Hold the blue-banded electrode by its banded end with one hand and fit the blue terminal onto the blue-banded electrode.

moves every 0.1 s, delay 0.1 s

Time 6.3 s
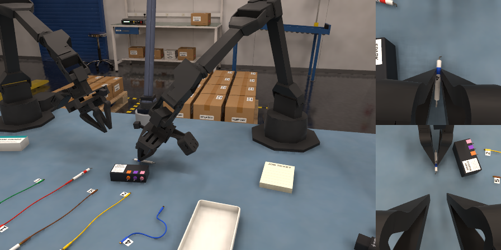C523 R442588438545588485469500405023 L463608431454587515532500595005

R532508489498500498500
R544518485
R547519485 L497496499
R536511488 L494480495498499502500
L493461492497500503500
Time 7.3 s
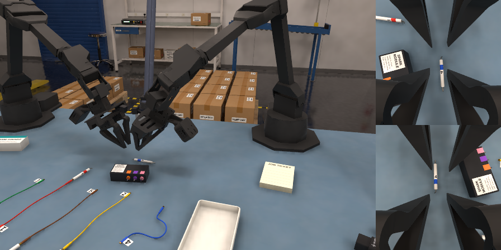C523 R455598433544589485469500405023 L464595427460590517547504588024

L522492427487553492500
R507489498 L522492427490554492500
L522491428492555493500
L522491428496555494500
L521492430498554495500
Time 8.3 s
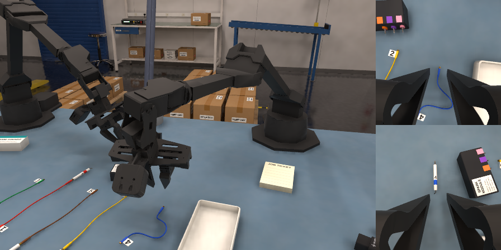C523 R456598433544588485469499405023 L482597380507596527596500473024

hold
R515493498498501497493 L495498496498505502490
R522497497498502497500 L494506496498508502500
R525504497 L494515497498509502500
R523507497498501497500 L495519499498507501500
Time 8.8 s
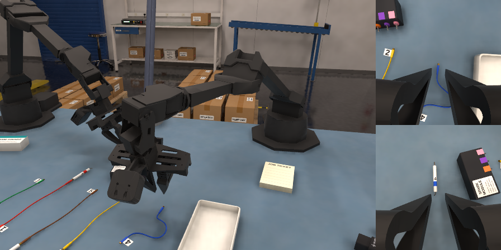C523 R457599433544588484467500405017 L481599379509596526595500467015

R517504497 L496514501
L498507502
hold
hold
R509495497499500497500 L497493501499501503500
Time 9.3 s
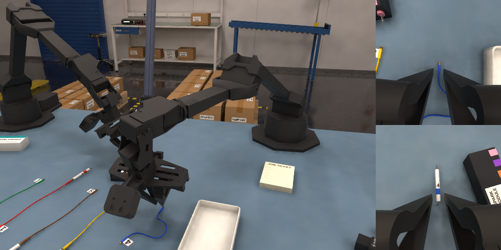C523 R461604433544588484467500406016 L481606378510596525593500463014

R510501497 L496495501498501504500
R508507499499499498500 L497502502499501503500
R504509500499499498483 L497505501499501502486
R503505500499499499500 L497501500
hold
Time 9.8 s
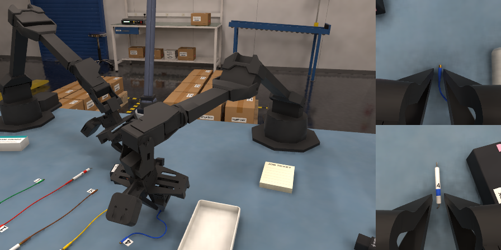C523 R462608432545588484467500406016 L481610380510596526592501462009

hold
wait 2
R505483499499500497500 L498480498498500502500
R507470497498500496500 L494459499497499504500
R507464495499500495500 L493442501496498505500
R507460492499500494500 L492429503493494506500
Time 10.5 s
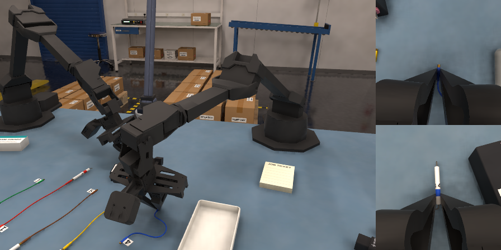C523 R462608433545588484467500406006 L480610380509596526592501461004

R507460490501500493500 L493432514488483506500
R505463489503500492500 L496445528484470507500
R504470489506500493500 L498463541482458509500
R504476490509501493500 L499477549482452512500
R505479491510501493500 L500486552483448515500
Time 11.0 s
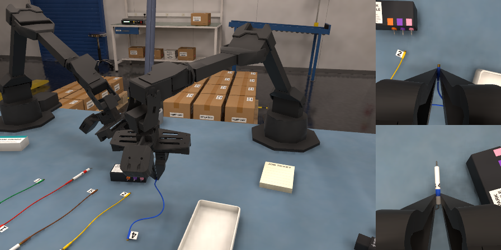C523 R462603433547588491468508406006 L480593387500599516600501491004

R504482492511500494500 L502490553485447518500
R504484492511500494500 L502490553487447522500
R504483492511500494500 L502490553490448525500
R504483491510500493500 L502494552492449528500
R504483491510500493500 L501499549494453529500
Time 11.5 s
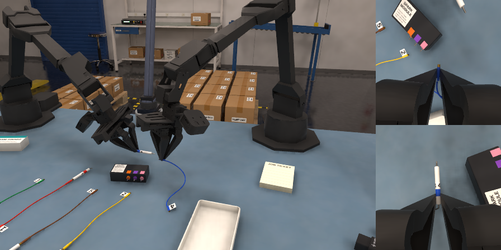C523 R462600431551586506468525408006 L481593408478597488574524562004

R504483491510500493500 L500508539496466523500
R504483491510500494500 L499515526498481515500
R504484492507500495500 L499512512
hold
hold
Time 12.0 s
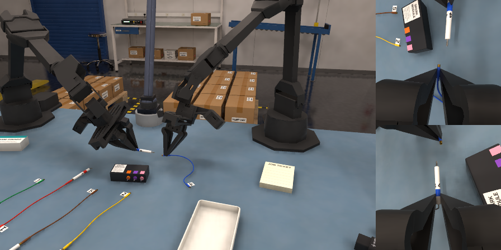C523 R462599430555581519470540414006 L481599422464588470529541587004

L498499501
hold
hold
L493495504
L487492507500500502500
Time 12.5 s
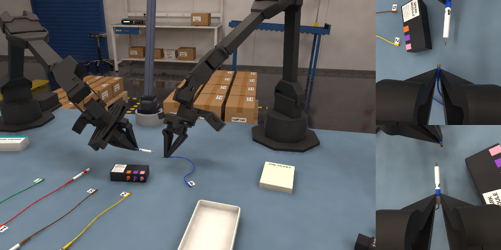C523 R462598430555581521470542414006 L481599422463588470528542586004

L483490509
L480488509
L482489507
L486490505
L489491503
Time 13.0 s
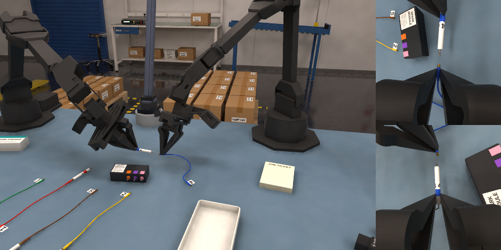C523 R462598430555581521470542414006 L478599425464588470528541587004

hold
hold
hold
hold
hold
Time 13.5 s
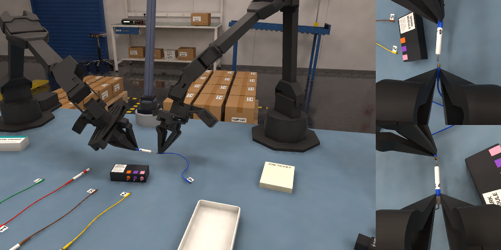C523 R462598430555581521470542414006 L477599426464588470528541587004

hold
L492491500
L491490501
L490490501
L490490500
L490490500
L491490500500500503500
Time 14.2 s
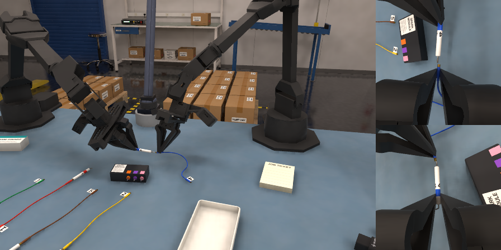C523 R462598430555581521470542414006 L476598426464588470528541587004

hold
hold
hold
hold
R504488495 L492491501
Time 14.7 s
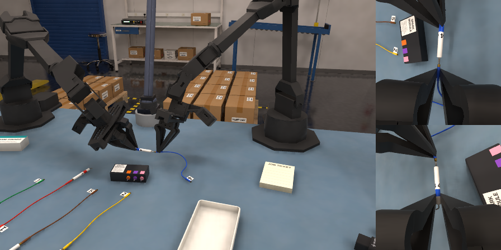C523 R462598430555581521471542414006 L476598426464589471528540587004

R505488495 L491491502
R506487496498501496500 L489491504498504502500
R507486496 L487490506497507502500
L486490506499502504500
R507486497 L486490507501497506500
L486490507501498505500
L486490507499503504500
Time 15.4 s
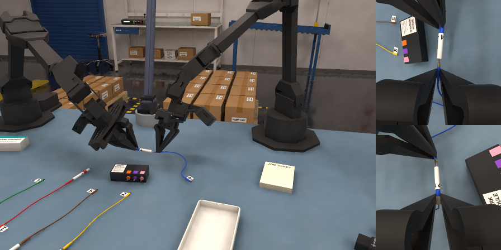C523 R462598430555581521471542414006 L476598426464588470527540587004

L487489507498506503500
hold
hold
R509485498498500496500 L485488509500501506500
R511484499498500495500 L482487512501499507500
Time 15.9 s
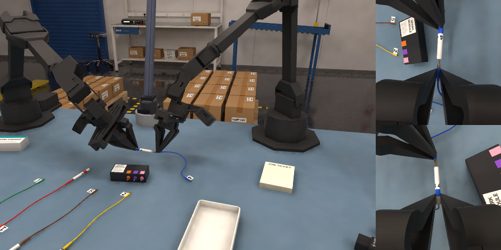C523 R462598430555581521471542414006 L476598426464589470528541587004

R513482500 L479486515499505506500
R515481500497500494500 L476485518497511505500
L476484519499506507500
R515481500 L475484519503498509500
L476484519500505507500
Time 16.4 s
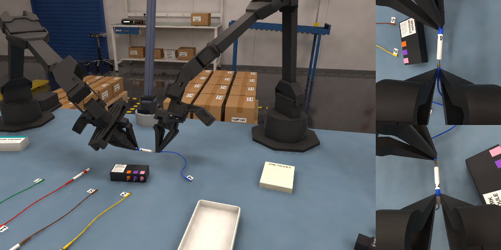C523 R462598430556580521471542414006 L475598426464588470527540587004

L476484519495516503500
L476484518497510505500
L476484518502498509500
L476484518500503508500
L477484518495514504500
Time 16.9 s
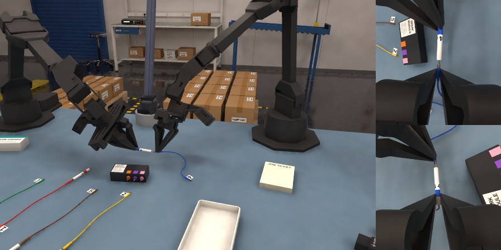C523 R462598430556580521471542414006 L475598427464589470525540588004

R516481501 L477484517498509506500
L477484517503498509500
L477484517501503508500
L477483517496513505500
L477483517498508506500
